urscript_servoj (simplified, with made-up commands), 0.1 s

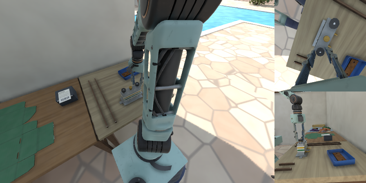R joints 35 10 12 118 -2 52 -152, 387 -160 146, 0 1 -100, 77 63 1, 43. Torso joints 294. Camera -15 94 625, 54 -34 -77, -54 -84 0
servoj([0.6153, 0.1802, 0.2040, 2.0639, -0.0330, 0.9045, -2.6493])
rq_move(176)
set_torso([0.294])

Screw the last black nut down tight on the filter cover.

servoj([0.6123, 0.1798, 0.2005, 2.0642, -0.0320, 0.9041, -2.6241])
rq_move(211)
